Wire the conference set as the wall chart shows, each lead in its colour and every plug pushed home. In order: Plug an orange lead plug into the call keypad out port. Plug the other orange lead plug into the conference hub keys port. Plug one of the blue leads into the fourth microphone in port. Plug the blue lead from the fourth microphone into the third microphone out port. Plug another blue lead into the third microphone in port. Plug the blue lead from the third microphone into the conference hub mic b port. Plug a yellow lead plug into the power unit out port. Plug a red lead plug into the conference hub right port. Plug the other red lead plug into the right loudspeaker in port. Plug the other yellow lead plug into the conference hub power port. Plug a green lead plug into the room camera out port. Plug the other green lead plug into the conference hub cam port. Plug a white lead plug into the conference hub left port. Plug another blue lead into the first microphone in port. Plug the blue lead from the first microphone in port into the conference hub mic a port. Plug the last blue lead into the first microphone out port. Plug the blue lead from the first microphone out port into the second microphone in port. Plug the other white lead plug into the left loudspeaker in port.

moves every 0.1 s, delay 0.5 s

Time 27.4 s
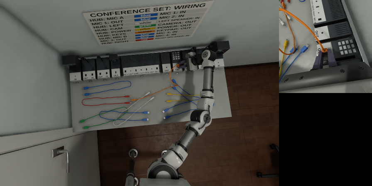C582 R564819338442581497489496599016e583766251

R501518501
R500502501500500500500
R500502500500500498500
hold
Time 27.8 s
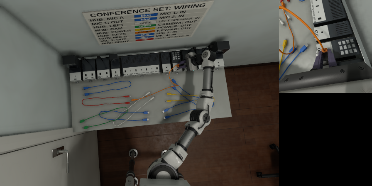C582 R564820338441581497489496599016e582767251

hold
hold
hold
R500500500
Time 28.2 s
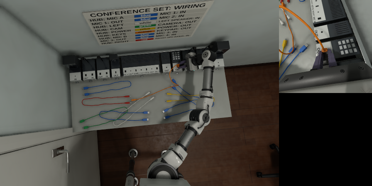C582 R564820338441581497490496599016e582767252

hold
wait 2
R500500500500500500513
hold
hold
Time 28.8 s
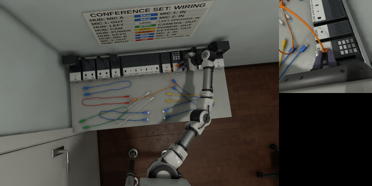C582 R564820338442582497490496599016e582767251

hold
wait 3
R501499500
R504497500500500499500
R508490499
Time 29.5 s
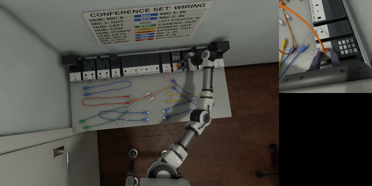C582 R564820338442582497490496599029e582767251

R512482498
R515473494
R517466489500501500500
R515465487496503500500
R512469486491506500500
R506478486486510500500e506486498
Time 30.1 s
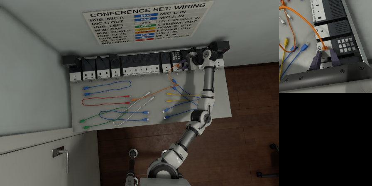C582 R566817338443582497489496599029e583766251

R502487487481514500496
R497493488478516499500
R493495488477517498500
R492496487477517498500e498497503
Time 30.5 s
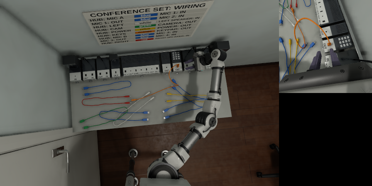C582 R573803334443582496493500600029e588761247

R490497486477517498500e502491501
R487498486477517497500e504489499
R486499486477517496500e504492496
R484500485477518496500e505498495
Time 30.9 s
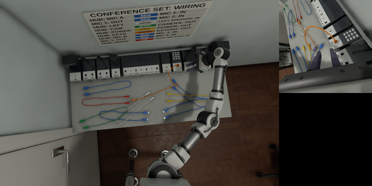C582 R573798328442580485515528595025e589757248

R481501484477518495500e506498495
R479502483477517495500e507497492
R478503483478517494500
R476504483478518494500
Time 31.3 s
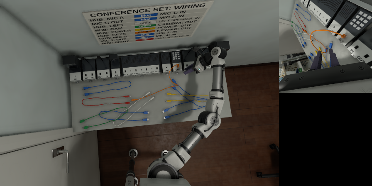C582 R567796321440575473542559569025e590753247

R474504482478518494500
R472506481479518493500
R470507481479518492500e508504488
R468508481479519493500e508502489
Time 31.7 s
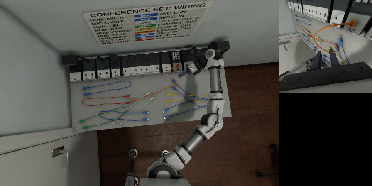C582 R560797315438570465559571537025e592752245

R467510481480520493500
R466511480480520492500e507510487
R464511480481520492500
R463512480482520493500
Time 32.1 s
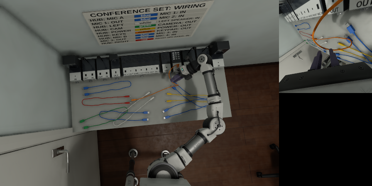C582 R546800306434564461572569491025e596755239

R462514480482521493500
R463515481482522494500e506502489
R464515482483523494500
R466515484483523495500
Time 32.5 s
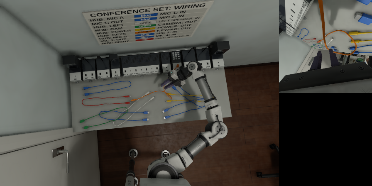C582 R531804298430561463571551451025e600758233

R468516485484523496500
R473516488485523497500
R477515490486521498500
R484512493490515499500e502499496
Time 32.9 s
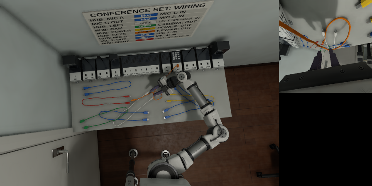C582 R514810289425559470553528420025e602759228

R491509497495508500500
R496505499498503500500
R499502499499501500500
hold
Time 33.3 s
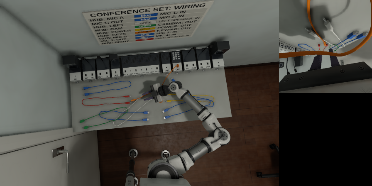C582 R502817283420557483524505403025e604761224

R500500500
hold
hold
hold
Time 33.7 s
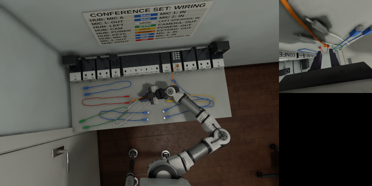C582 R499819282419556486517500401025e604761224

hold
R500500500500500500489
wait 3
R499500500
R492501499500498500500
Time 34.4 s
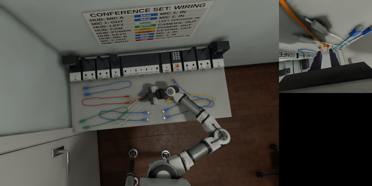C582 R499819282419556486517500401025e604761224

R484502498501495500500
R476504497502493499500
R472506496502492499500
R476510496501494500500
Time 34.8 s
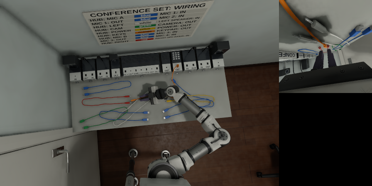C582 R499819282419556486517500401014e604761224

R483513497500497500500e490505513
R491512498
R497508499
R500504500
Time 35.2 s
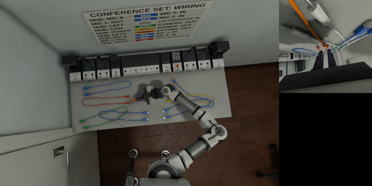C582 R490821281421557479526501404014e599763232

hold
hold
hold
hold
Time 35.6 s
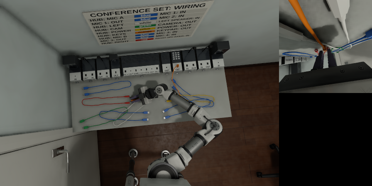C582 R485826280421557477529501404014e596765236

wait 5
R499501501
R499502501
R500502500
R500502499
R500502500
R500502500
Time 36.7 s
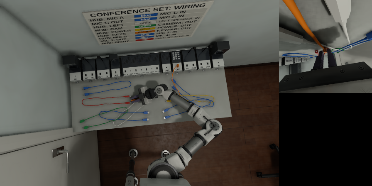C582 R485826280421557477529501404014e596765236

hold
R500502500
hold
hold
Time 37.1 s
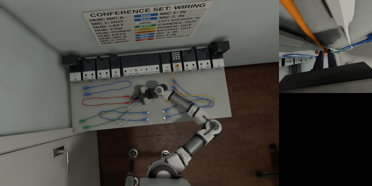C582 R485827280421557477529501404014e596765236

R500500500500500500486
hold
hold
hold
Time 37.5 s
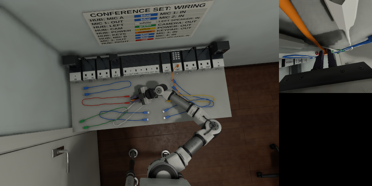C582 R485828280421557477529501404014e596766236

hold
hold
R500497500
R499492499
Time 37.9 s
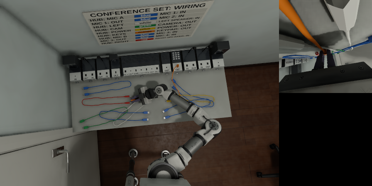C582 R485828280421557477529501404009e596766236

R493485498
R485480496
R473476494503499500500
R462474492506499499500e488476524
R458472493512498497500
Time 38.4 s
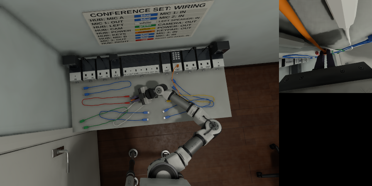C582 R485827280421557477529501404009e596766236

R459470495518496495500
R466470499523494494500
R475473504526492493500
R487477510526491492500
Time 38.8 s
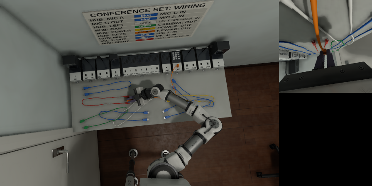C582 R476818278422558478530504405009e595762239

R497480514525491490500e477443507
R506484519524491489500e482448500
R513488522523490488500e492468496
R521492525522489487500e502488494
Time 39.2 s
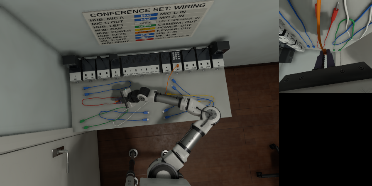C582 R460805277428569491538528412009e586741252

R528495529522489485500e510499493
R533498531521489484500e508499493
R535501532520489483500e510503493
R538505534519488482500e508502494
